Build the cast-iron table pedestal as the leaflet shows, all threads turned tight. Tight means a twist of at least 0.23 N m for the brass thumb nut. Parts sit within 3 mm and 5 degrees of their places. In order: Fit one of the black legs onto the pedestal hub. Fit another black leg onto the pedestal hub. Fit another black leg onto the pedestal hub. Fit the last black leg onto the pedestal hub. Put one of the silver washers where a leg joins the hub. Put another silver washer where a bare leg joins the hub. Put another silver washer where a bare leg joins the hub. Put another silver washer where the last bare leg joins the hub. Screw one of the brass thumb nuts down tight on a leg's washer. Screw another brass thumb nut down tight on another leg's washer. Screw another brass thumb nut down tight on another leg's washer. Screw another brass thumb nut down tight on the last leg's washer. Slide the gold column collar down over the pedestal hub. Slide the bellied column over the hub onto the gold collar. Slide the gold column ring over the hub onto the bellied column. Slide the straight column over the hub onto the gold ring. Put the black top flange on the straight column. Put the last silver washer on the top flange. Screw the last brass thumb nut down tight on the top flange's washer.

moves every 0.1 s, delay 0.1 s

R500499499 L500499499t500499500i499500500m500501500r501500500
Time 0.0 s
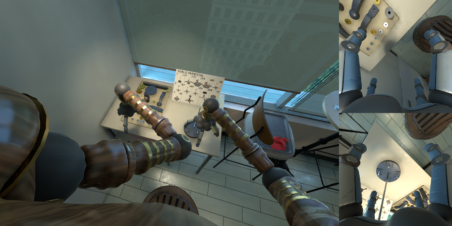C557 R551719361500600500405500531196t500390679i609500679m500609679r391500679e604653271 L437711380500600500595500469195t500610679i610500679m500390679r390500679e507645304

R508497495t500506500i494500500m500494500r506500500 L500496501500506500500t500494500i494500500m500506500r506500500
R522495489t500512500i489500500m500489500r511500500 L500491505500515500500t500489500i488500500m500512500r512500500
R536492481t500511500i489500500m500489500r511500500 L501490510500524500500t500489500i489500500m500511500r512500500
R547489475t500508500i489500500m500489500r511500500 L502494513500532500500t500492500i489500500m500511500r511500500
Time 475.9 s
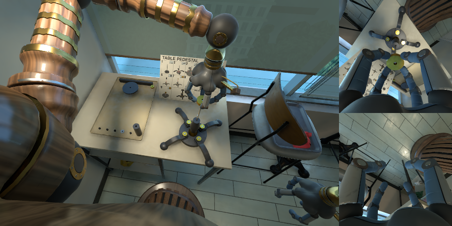C557 R637690259500600500405500531080t500450679i550500679m500550679r450500679e654571168 L533620348501600499486500401047t500533679i534501678m500467678r467501678e432530371

L499515498506500505500
L500509497512500509500
L501505496516500512500e547495499
L501505495518500513500e554501498
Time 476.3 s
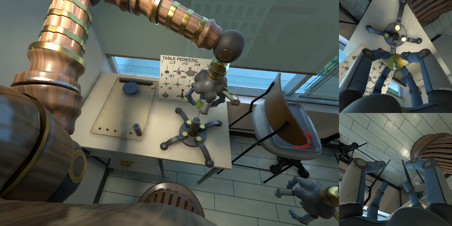C557 R637690259500600500405500531080t500450679i550500679m500550679r450500679e654571168 L534626348492599511486510401047t500533679i534501678m501467678r468501678e441528371

L501507496518500514500t501489495
L500509497518500513500
L499516498513500509500t500491496i489502496m501509497r511502495
L498524499507500505500
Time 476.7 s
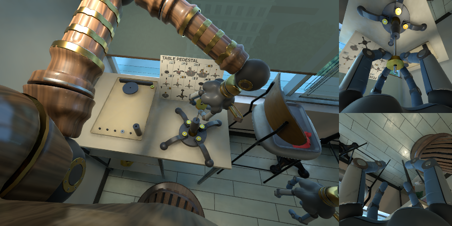C557 R637691259500600500405500531080t500450679i550500679m500550679r450500679e653571169 L534629348474590536482532407047t500530677i532503676m499464679r465500679e465527369

L497532501503500503500i489499497m502513495r513503494e519519501
L496537502e515522502
L497540501i491499497r514503494e513526503
L497541501e512527503
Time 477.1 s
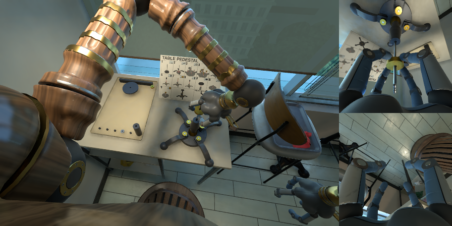C557 R637690260500600500405500531080t500450679i550500679m500550679r450500679e654571169 L534641348471587539481535408047t500530677i532503677m498463679r465500679e474533369

L497538501t500494498i489497496m504514495e511525502
L497532501
L497524501
L497518501i491496497m504515494r515503494
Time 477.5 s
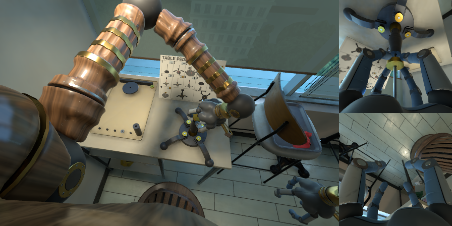C557 R637690260500600500405500531080t500450679i550500679m500550679r450500679e654571169 L534655348470587539481535408047t500530677i532503677m498463679r465500679e478543370

L497514501
L497512502
L497508502
hold
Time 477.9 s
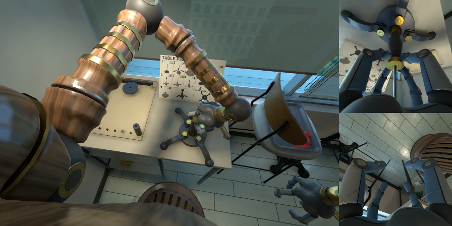C557 R637690260500600500405500531080t500450679i550500679m500550679r450500679e654571169 L534660348471587539481535408047t500530677i532502677m498463679r465500679e479547370

Lt500495498i491495497m505515494
hold
L497504502t500496499i493496498m504511496r512502495
Lt500498500i497499500m501504499r504500499
Lt500500499i500500499m500499500r499500500
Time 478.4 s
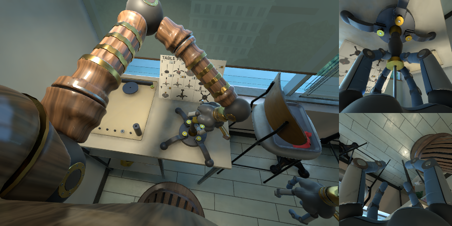C557 R637690260500600500405500531080t500450679i550500679m500550679r450500679e654571169 L534660348471587539481535408048t500531677i532502677m499463679r465500679e479547370

Lt500500499i500500499m499498500r498500500
Lt500501499i502500499m499498500r498500500
Lt500502500i502500500m499497500r497500500
Lt500506500i506499500m500495500r494500500
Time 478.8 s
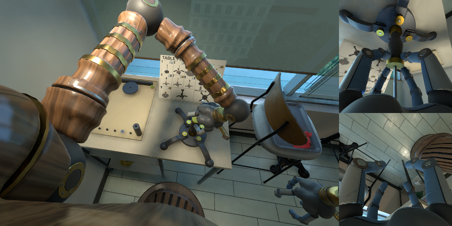C557 R637690259500600500405500531080t500450679i550500679m500550679r450500679e653571169 L534661348470587539481535408052t500533677i534503677m498461679r463500679e479548370

Lt500509501i508498501m501496500
Lt500507501
Li503499501
L498499499i501499501m501500499
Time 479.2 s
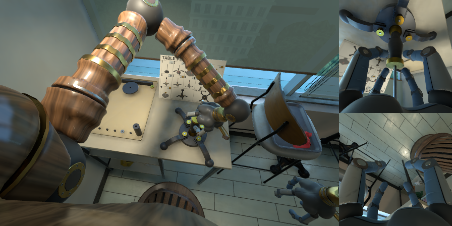C557 R637690259500600500405500531080t500450679i550500679m500550679r450500679e653571169 L534661348470587539481535408065t500542678i542501678m499457679r458500679e479548370

L499496499i501499501
L500491498
L503482493e504487497
L507474487e511483493
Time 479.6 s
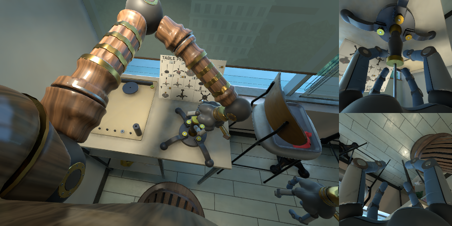C557 R637690259500600500405500531080t500450679i550500679m500550679r450500679e653571169 L534658347470587539481535408065t500542678i543500679m500457679r458500679e478547370

L517473475
L524476466
L523481467
L518487474e525496488
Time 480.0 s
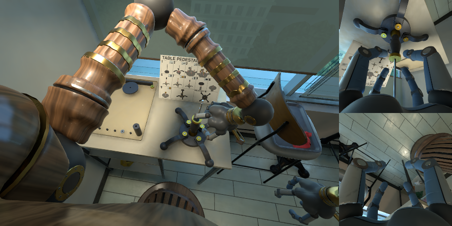C557 R637690259500600500405500531080t500450679i550500679m500550679r450500679e654571169 L543647336471587539481535408065t500542678i543500679m500457679r458500679e486541366

L509493485e516497492
hold
hold
hold
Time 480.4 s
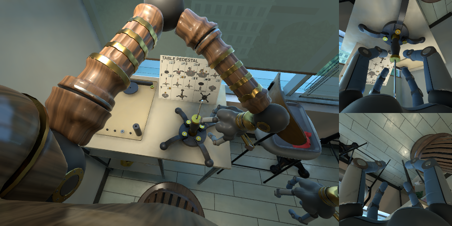C557 R636691260500600500405500531080t500450679i550500679m500550679r450500679e653571169 L546645331470587539481535408065t500542678i543500679m500457679r458500679e493540363

hold
hold
hold
L499499499
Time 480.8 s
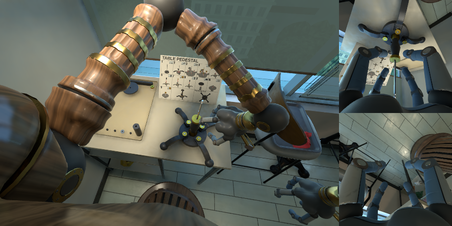C557 R637691259500600500405500531080t500450679i550500679m500550679r450500679e653571169 L546645331470587539481535408065t500542678i543500679m500457679r458500679e493540363

L499500499
hold
hold
hold
L493500485500500499500
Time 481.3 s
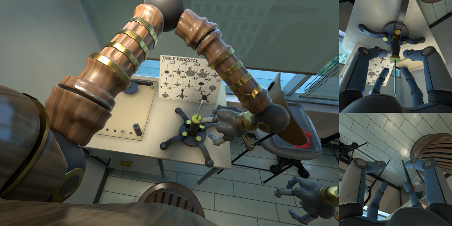C557 R637691259500600500405500531080t500450679i550500679m500550679r450500679e653571169 L546645331470587539481535408065t500542678i543500679m500457679r458500679e493541363

L486502471499500498500
L471508467495501496500e490506506
L458514472492500494500e474504513
L450518487489500493500e453501520
